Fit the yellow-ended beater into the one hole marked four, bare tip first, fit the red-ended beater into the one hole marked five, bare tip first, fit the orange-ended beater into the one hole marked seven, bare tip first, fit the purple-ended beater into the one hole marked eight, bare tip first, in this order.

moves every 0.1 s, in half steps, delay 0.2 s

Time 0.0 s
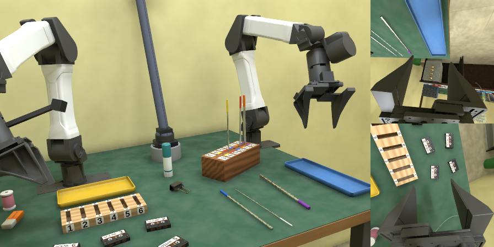C514 R432560394547586479526464410075 L586559462494585448600506498075

hold
R505498506498498501500 L490502501501504502500
R513496512494492502495 L474504501505508503500
R526494528488484505500 L450508503510518505500
R541490541481476508496 L426512506516526507500
R551486551478472511500 L410516509521534509500
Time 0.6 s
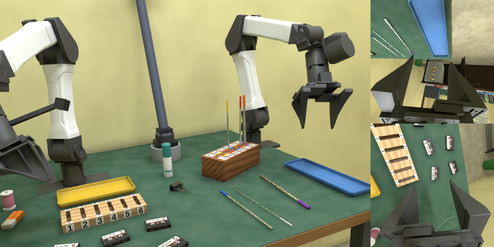C514 R435560396547586479531462413070 L582560462490586450599508493075

R554484554476470512497 L404516511522536510500
R557484554475468514500 L403514512522536510500
R555482553474468512496 L404512511522534510500
R557482551474468512500 L417510511521530509500
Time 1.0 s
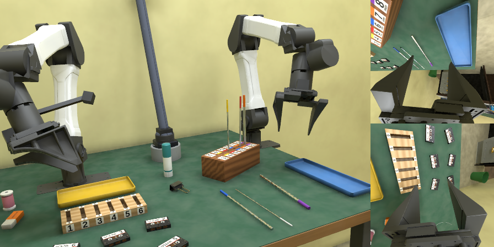C514 R444557405545586475547454425063 L567562463476590464596516475075

R557482551475468511497 L437508509515522505500
R558484553476468512500 L458504507510514505500
R558484553476470512496
R558484553475472511500 L493500501
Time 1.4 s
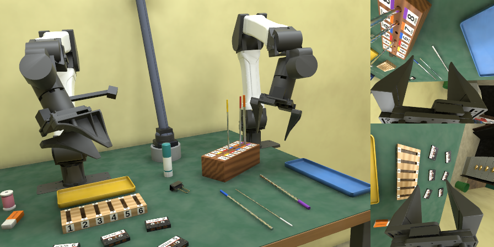C514 R455554415545584471566447446056 L552564465466592479589523460075

R558484553475470511496
R558484556474470512500
R560484554475472511497
R561484553474472509500
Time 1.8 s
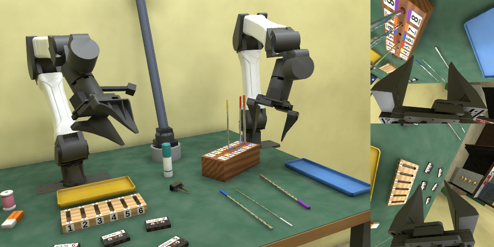C514 R466551426545583467579446471048 L551564465465592481588524459075

R561482553474470509496
R560482554475470511500
R560482554475470511496
R560484554475472511500
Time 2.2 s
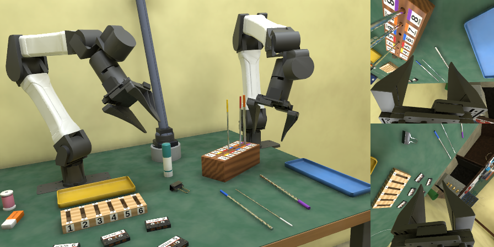C514 R478548437547580463586450500041 L551564465465592481588524459075

R561484556475472511497
R560484554475470511500
R558484553476470512496
R555486553475470514500
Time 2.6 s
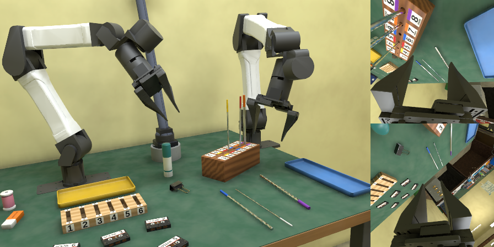C514 R488545447549578460587456523034 L551564465465592481588524459075

R555486553475470514497
R557486554475468514500
R558486556474468512496
R558488556474468512500
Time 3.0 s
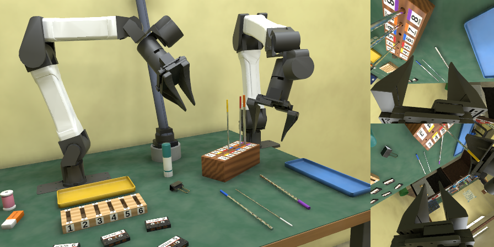C514 R499542457551575458583468546027 L551564465465592481588524459075

R555488555475468514496
R554486554475468514500
R553484552474468512500
R546486545478472511500
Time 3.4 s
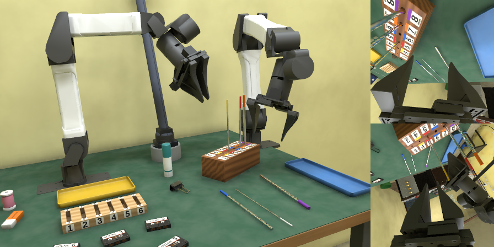C514 R510539468555572458573483566019 L551564465465592481588524459075

R537492534482480510500
R521496521490488506500
hold
hold
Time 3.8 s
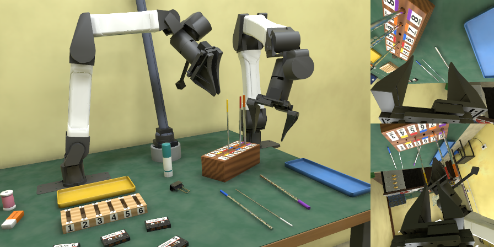C514 R519537476557570458562497579019 L551564465465592481588524459075

hold
R502504490497500503500
R503510482497498505497
R505516469496498511500
R507522462498498513500
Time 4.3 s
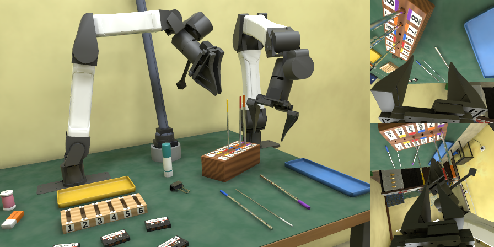C514 R519537476558570458561498579019 L551564465465592481588524459075

R512526461498498513500
R514526464499496511500
R519528470
R520524477
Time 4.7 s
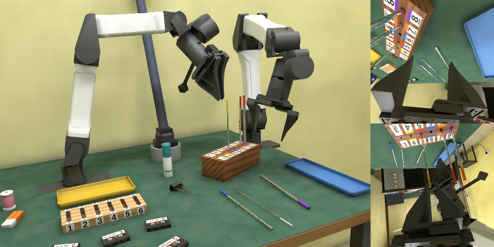C514 R521540470553573457560504580016 L551564465465592481588524459075

R520520483
R515514490
R510510497
hold
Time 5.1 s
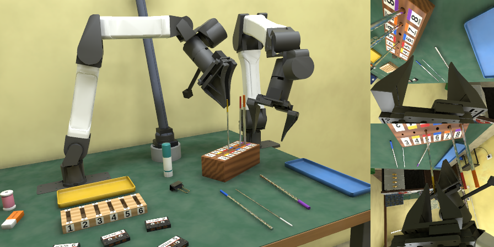C514 R524544465551575457559506580016 L551564465465592481588524459075

hold
hold
R503502503501500502484
R504500505
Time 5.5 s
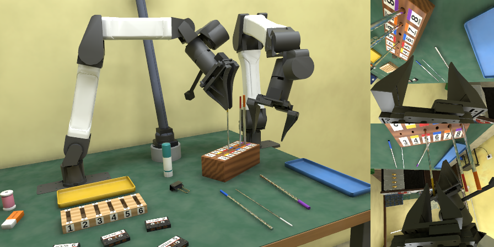C514 R525545464551575457559506580016 L551564465465592481588524459075

R503490503
R500478500
R500464500
R500452500
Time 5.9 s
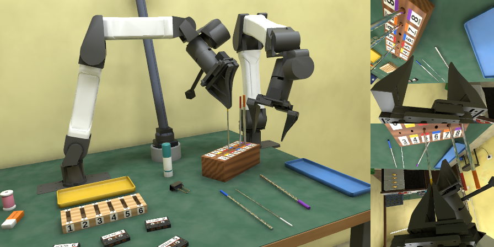C514 R525544464551575457559506580003 L551564465465592481588524459075

R501444502
R500444500
R489456491
R480472483500498500500
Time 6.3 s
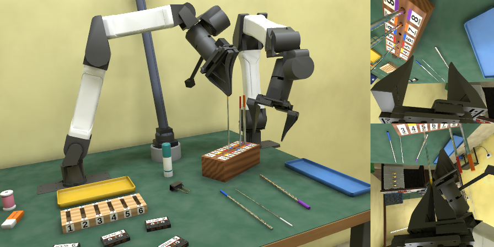C514 R525534464551575457559506580003 L551564465465592481588524459075

R476488478
R477498480499500498500
R485504486500500497500
R495508494
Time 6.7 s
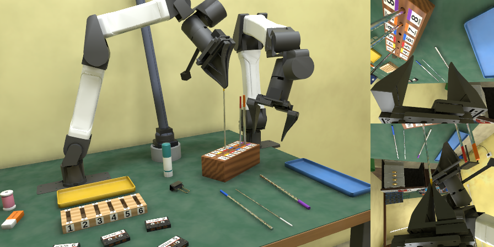C514 R522530461551575457559506581003 L551564465465592481588524459075

hold
hold
R501498502
hold
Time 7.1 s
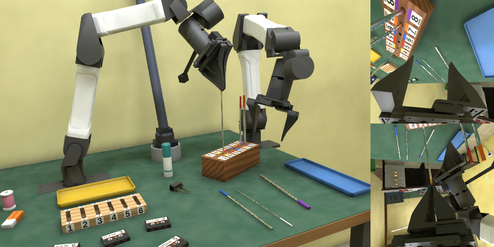C514 R521531460551575457559506580003 L551564465465592481588524459075

hold
R500500500
R497500500
R497502500
hold
R501500502
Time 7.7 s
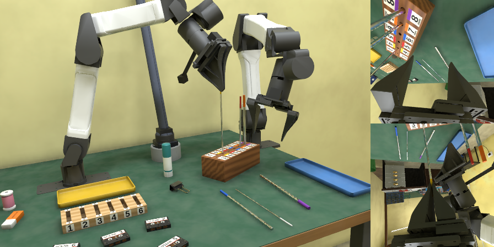C514 R520532459551575457559506580003 L551564465465592481588524459075

R501500502
hold
R501500502
R501502502
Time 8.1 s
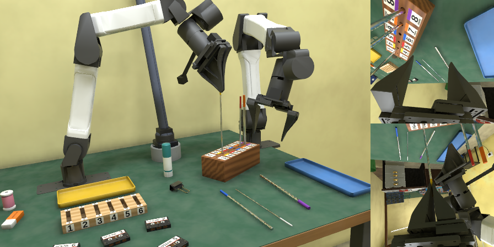C514 R520532459551575457559506580003 L551564465465592481588524459075

R500504500
R500506500
R501508502
R503508500
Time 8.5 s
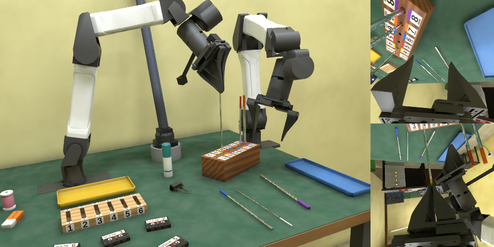C514 R520533459551574457559505580003 L551564465465592481588524459075

R503508500
hold
hold
R503496500
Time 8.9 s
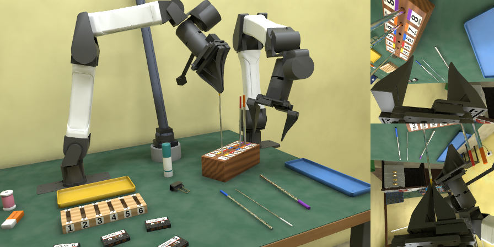C514 R519533459552574457559505580003 L551564465465592481588524459075

R503486500
R504482502
R504486502
R503498500
R501506502
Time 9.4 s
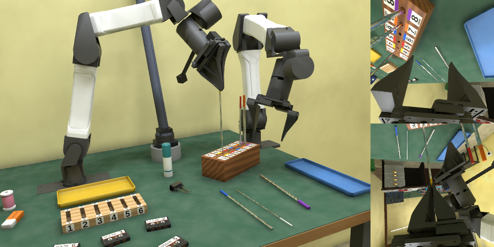C514 R520531459552574457559505581003 L551564465465592481588524459075

hold
R500504500
hold
hold
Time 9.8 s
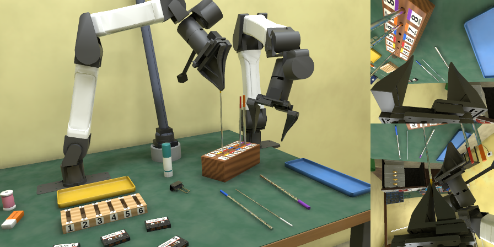C514 R520531460551575457559506581003 L551564465465592481588524459075

R505498503
R507498505
R505500503
R504504502
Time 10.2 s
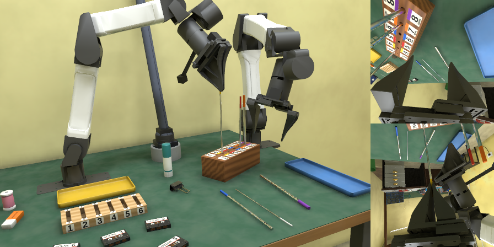C514 R520532460551575457559506581003 L551564465465592481588524459075

hold
R503504500
hold
R501502502
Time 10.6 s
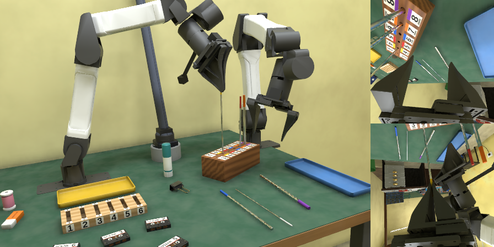C514 R520532460551575457559506581003 L551564465465592481588524459075

R501502502
R503502500
R503506503
R503506503
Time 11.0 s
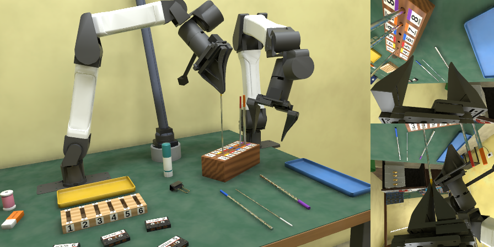C514 R520533460551575457559506581003 L551564465465592481588524459075

hold
R503500500
hold
R501498502
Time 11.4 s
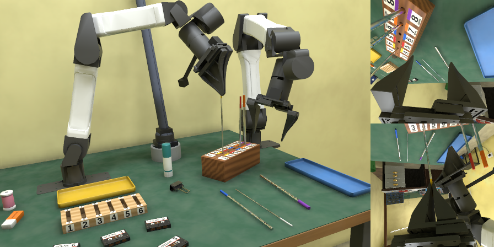C514 R521535460551575457559506581003 L551564465465592481588524459075

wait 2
R501500502
R500504500
R499514498
R497524500
R498532501502500499500
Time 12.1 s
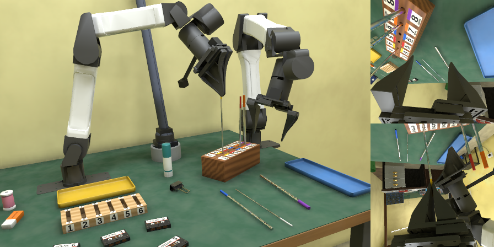C514 R520535460551575457559506581003 L551564465465592481588524459075

R498538501
R498538501
R497534500
R498524501
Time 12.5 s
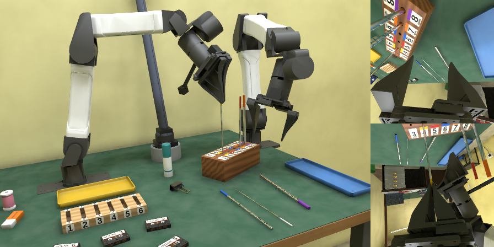C514 R520541460551574457559505580003 L551564465465592481588524459075

R500514500
hold
hold
R500506500500500500510
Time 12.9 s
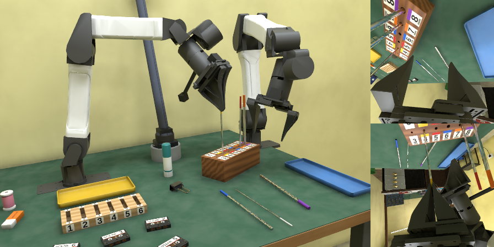C514 R520545460552574457559505580003 L551564465465592481588524459075

hold
hold
hold
R498500504
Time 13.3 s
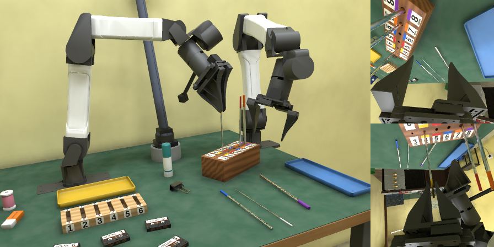C514 R520546460551574457559505580013 L551564465465592481588524459075

R492500509
R482498516
R474496525499500498500
R481492543496498495503
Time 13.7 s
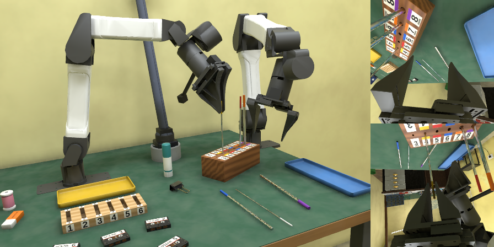C514 R518546461552574458559505581013 L551564465465592481588524459075

R505486561492494491500
R533478572487490488500
R558472574486488483500
R564474559489488484503
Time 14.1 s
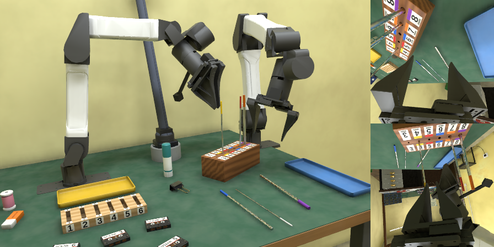C514 R518544470556571457556505582016 L551564465465592481588524459075

R557482533492490488500
R542494506
R535508491497498500500
R533520483498500504500
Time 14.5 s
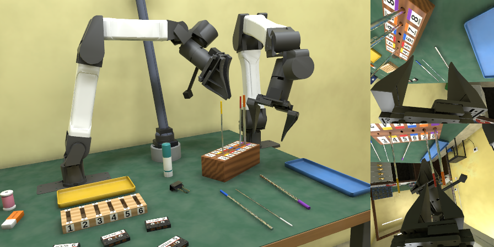C514 R528540479565563457551506586019 L551564465465592481588524459075

R533526480
R530524482
R524518488
R515512493
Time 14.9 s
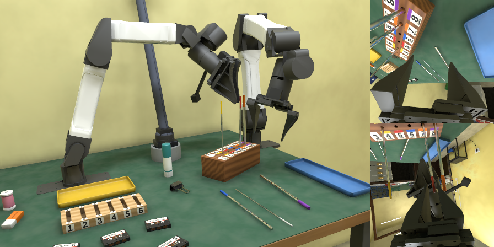C514 R534544476564564457551508586019 L551564465465592481588524459075

R509506498
hold
hold
hold
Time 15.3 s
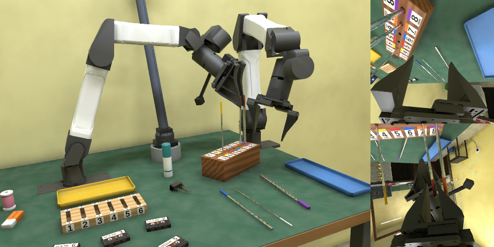C514 R536546475564564456551508586019 L551564465465592481588524459075

R503502503500498500481
R504500505
R504494502
R504482502
R501464502
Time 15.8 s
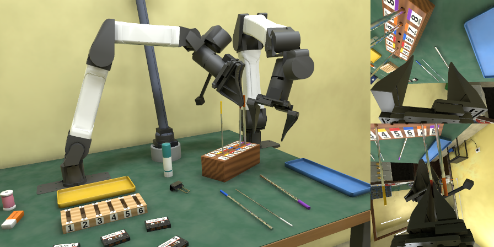C514 R536545475564563456551508586004 L551564465465592481588524459075

R500452500
R500446500
R499446498
R492456497
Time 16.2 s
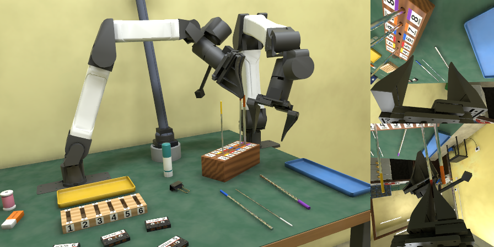C514 R537537475564563457551507586004 L551564465465592481588524459075

R482468489
R473484481502498499500
R465488472
R463494466500500494500
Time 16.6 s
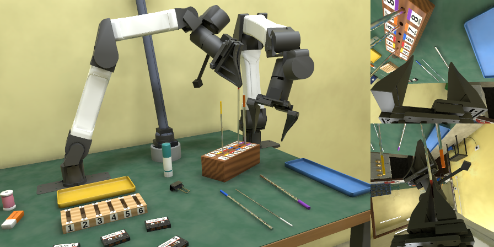C514 R535531473564564457551508586004 L551564465465592481588524459075

R463496466
R468500472
R477502480500500497500
R488506489
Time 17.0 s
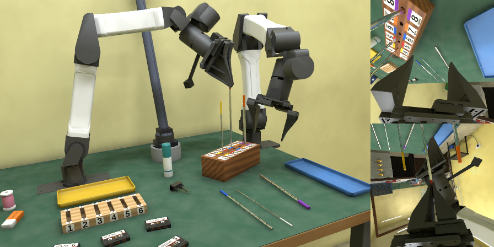C514 R527530467565562457551506586004 L551564465465592481588524459075

R496506495
R502504499
hold
hold
